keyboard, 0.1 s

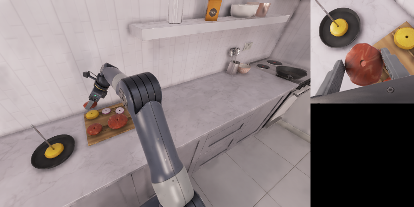R -356 442 545, -63 77 -8, -12 1 99, 64. Base. Camera 701, 0 63 77, 100 0 0

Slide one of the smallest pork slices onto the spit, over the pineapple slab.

> a24 r5 s14 x1
